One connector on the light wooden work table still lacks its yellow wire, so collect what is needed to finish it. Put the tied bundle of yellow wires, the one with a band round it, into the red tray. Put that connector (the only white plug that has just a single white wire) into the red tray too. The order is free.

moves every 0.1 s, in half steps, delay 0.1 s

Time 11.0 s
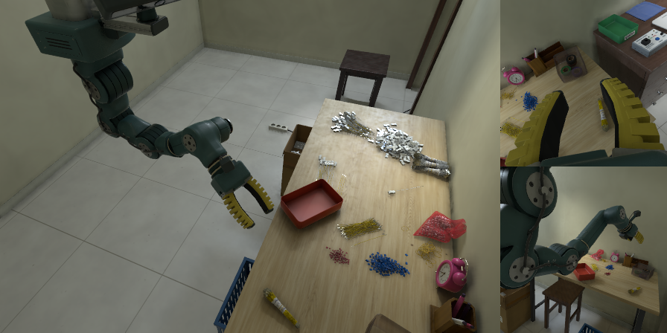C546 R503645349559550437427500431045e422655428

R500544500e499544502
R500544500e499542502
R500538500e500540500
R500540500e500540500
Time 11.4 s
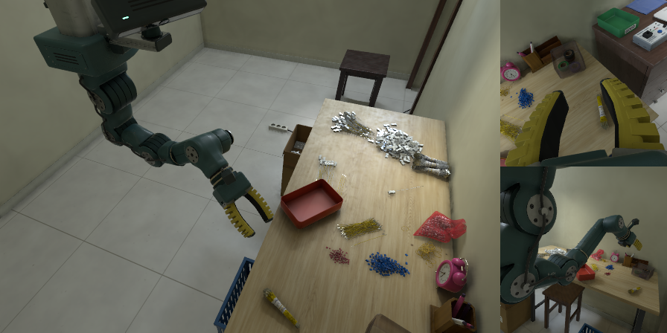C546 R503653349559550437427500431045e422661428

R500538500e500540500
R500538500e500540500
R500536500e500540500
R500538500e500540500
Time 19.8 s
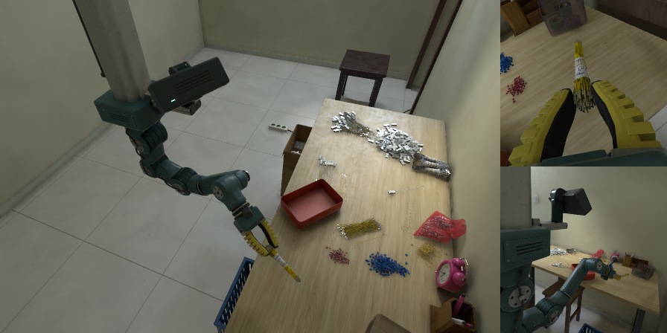C546 R512706365558550435426500433021e433717444

B500567500
B501568500
B501567500
B500564500
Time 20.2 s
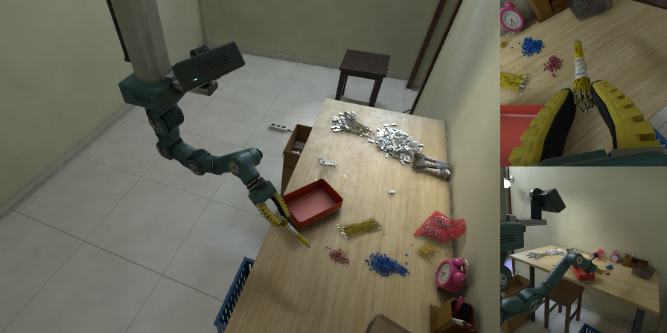C546 R525705396558550435426500433021e447717477

B500560500
B500555500
B500547500
B501538500
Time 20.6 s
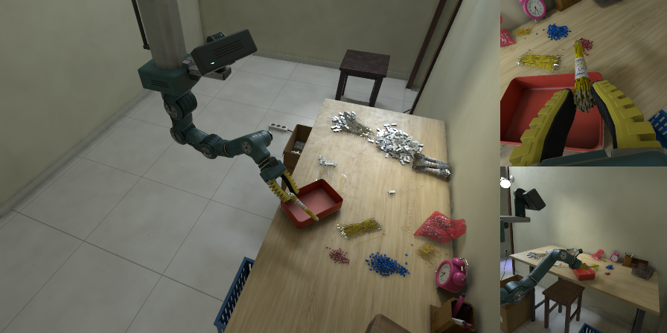C546 R534706418558550435426500433021e455717499

B501527500
B500517500
hold
hold
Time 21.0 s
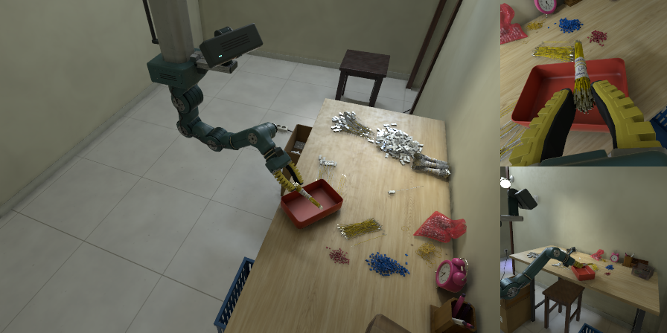C546 R537706426558550435426500433021e459717506

R499498497500498500500
hold
hold
R500500500
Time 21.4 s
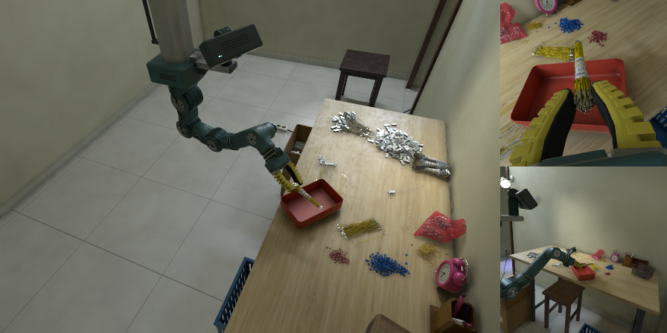C546 R537705425558550436426500433021e459717506

hold
hold
hold
hold
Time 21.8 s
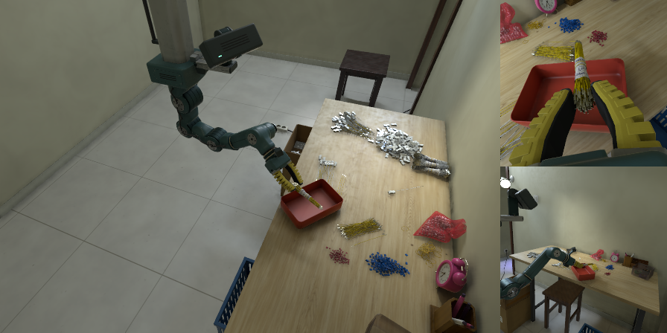C546 R537705425558550436426500433021e459717506

hold
hold
hold
R527500513502496501500
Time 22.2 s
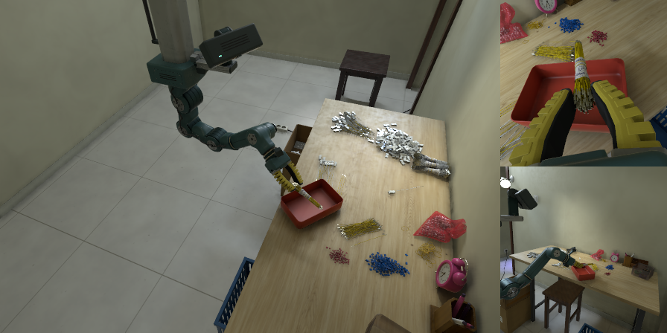C546 R537705425558550436426500433021e459717506

R555502524501492503500
R582502534501490503500
R594504541503488502500
R601504545503488502500
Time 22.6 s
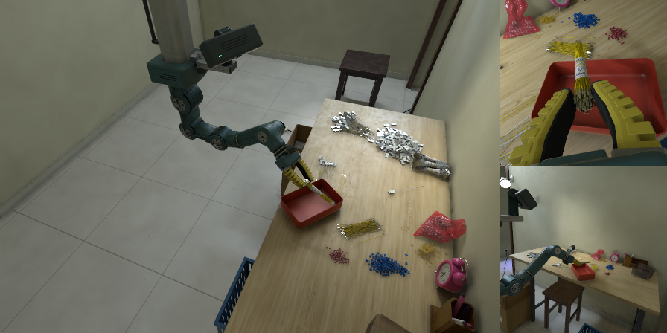C546 R553706432561552441431499428021e467713506

R603502544503486504500
R602502546503486504500
R602502546503486502500
R602504546502486501500
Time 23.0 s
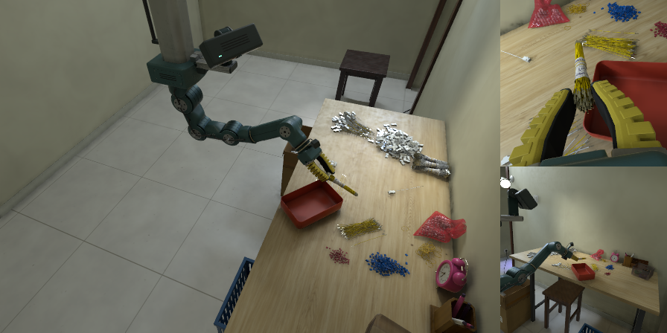C546 R575707441565555448438499422021e479706506

R604504547502486501500
R603504544503486502500
R601506541502486501500
R593516527502486501500
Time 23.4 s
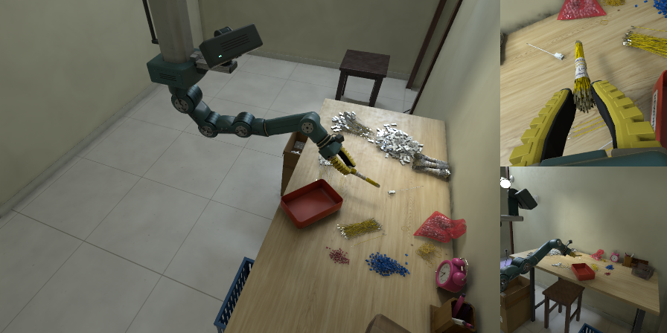C546 R597708450568558455446499416021e493694507

R581528516502488501500
R560530499503490499500
R540528490501492498500
R519518490
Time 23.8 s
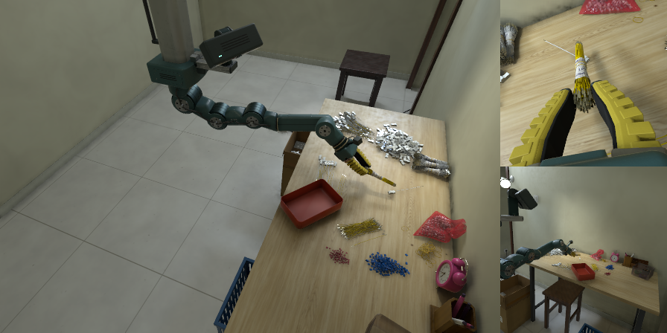C546 R610713451571559461451500413021e501685506

hold
hold
R498502499
hold
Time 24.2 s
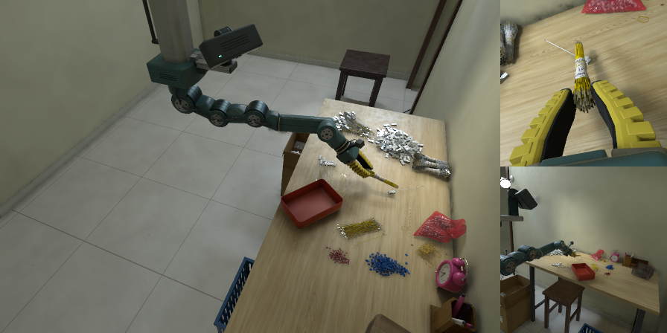C546 R611715451571558461452500412021e503682505

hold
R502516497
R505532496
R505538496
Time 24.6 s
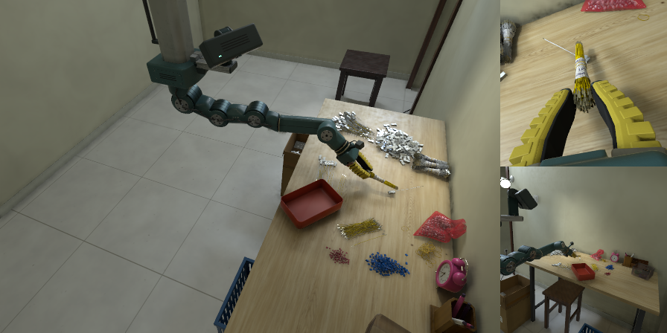C546 R611718450571559461452500412021e503683505

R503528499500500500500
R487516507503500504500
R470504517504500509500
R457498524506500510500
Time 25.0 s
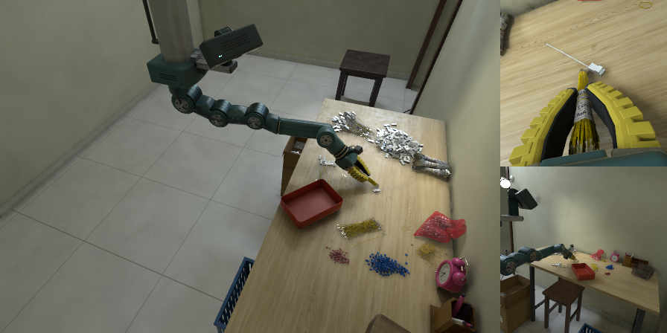C546 R610722451570560462452500412009e503685505

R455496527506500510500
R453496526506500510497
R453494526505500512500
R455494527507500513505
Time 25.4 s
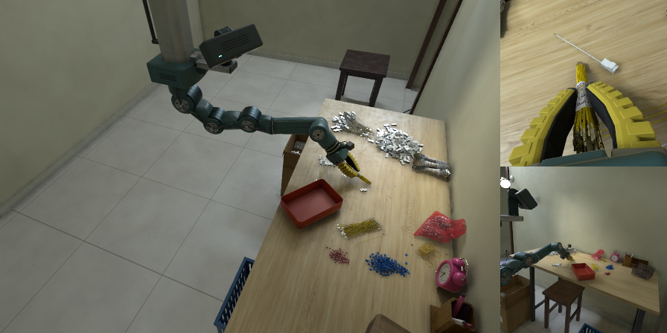C546 R600721456566566464452500412009e496691508

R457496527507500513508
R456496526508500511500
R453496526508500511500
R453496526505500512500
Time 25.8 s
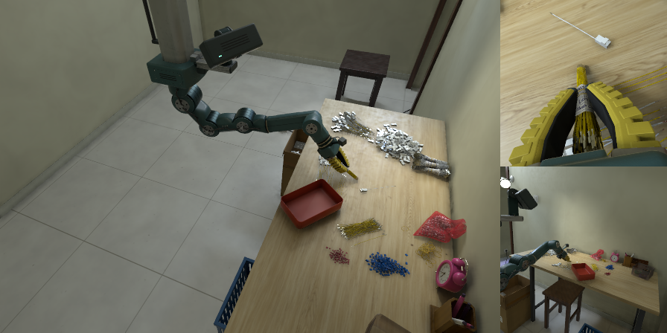C546 R591720462561572467452500412009e490694510

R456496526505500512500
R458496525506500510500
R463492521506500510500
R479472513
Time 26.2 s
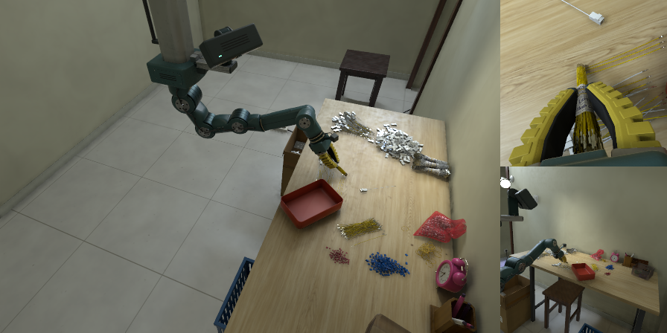C546 R580719467555578470452500412009e484697513

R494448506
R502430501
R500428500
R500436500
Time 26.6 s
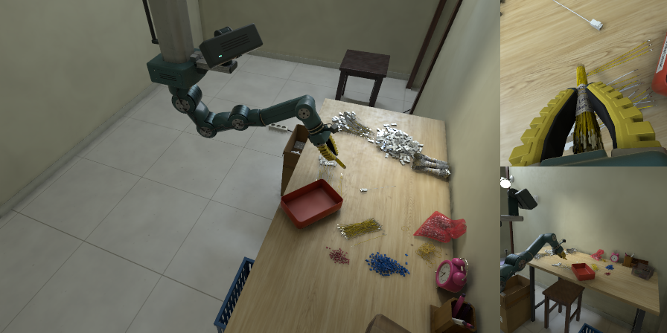C546 R580708468554579471452500412009e485692513

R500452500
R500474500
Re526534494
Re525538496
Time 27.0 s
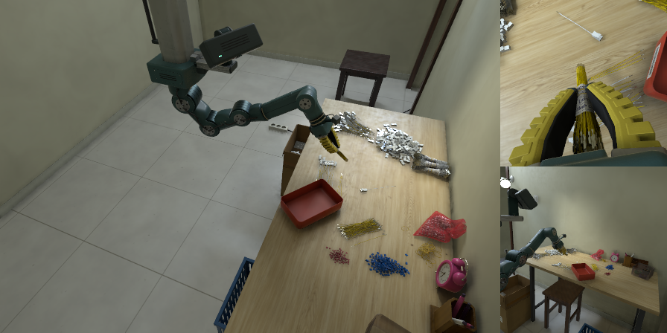C546 R580700468554579471452500412009e487686512

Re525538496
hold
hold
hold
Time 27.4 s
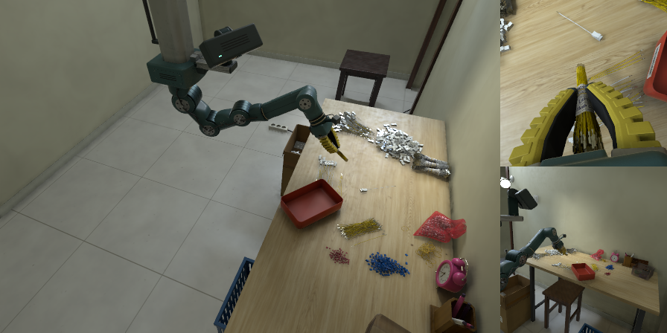C546 R580700468554579471452500412009e487686512

hold
R488498477508510498500
R475496454516520493500
R469494441519526490500
